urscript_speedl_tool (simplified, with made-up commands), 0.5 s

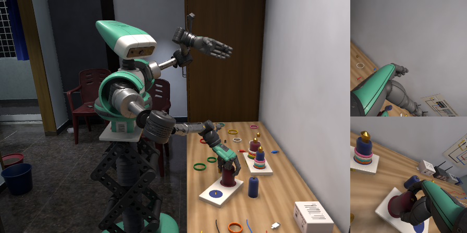R 212 657 1113, 0 100 0, 84 0 -54, 49, tips 17 16 124, 23 80 125, 6 78 126, -10 43 56, -22 42 51. L 198 131 1284, 47 20 -86, -82 -26 -51, 96, tips 15 12 123, 21 -106 124, 4 -106 125, -13 -107 122, -28 -104 102. Base. Camera 742, -1 33 94, 100 4 0

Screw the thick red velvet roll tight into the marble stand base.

right: speedl(in_tool([-0.001, 0.001, 0.022, -0.01, 0.01, 0.09]), a=5)
right: rq_move(166)
right: set_thumb([-0.002, 0.002, 0.000])
right: set_index([0.000, 0.000, 0.000])
right: set_middle([0.000, 0.000, 0.000])
right: set_ring([0.000, 0.000, 0.000])
right: set_little([0.000, 0.000, 0.000])
left: speedl(in_tool([0.000, 0.000, 0.000, 0.00, 0.00, 0.00]), a=5)
left: rq_move(0)
left: set_thumb([0.000, 0.000, 0.000])
left: set_index([0.000, 0.000, 0.000])
left: set_middle([0.000, 0.000, 0.000])
left: set_ring([0.000, 0.000, 0.000])
left: set_little([0.000, 0.000, 0.000])
set_base([0.000, 0.000, 0.000])
